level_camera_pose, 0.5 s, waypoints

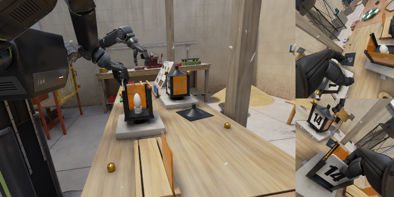R -121 114 671, 15 99 1, 98 -15 9, 0, tips 13 32 104, 20 42 105, 6 42 105, -8 36 47, -18 35 43. L -40 37 850, 0 100 0, -89 0 46, 48, tips 13 -9 105, 20 -69 105, 5 -69 105, -8 -34 55, -18 -33 50. Base. Camera 339, -2 28 96, 100 8 0
R470528418515599501598485509000t500500500i500500500m500500500r500500500l500500500 L490509463500600500411500546048t500500500i500500500m500500500r500500500l500500500 B500500500

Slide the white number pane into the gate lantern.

R470539418515599502598485509000t506537476i493478487m498482488 Ll500500499
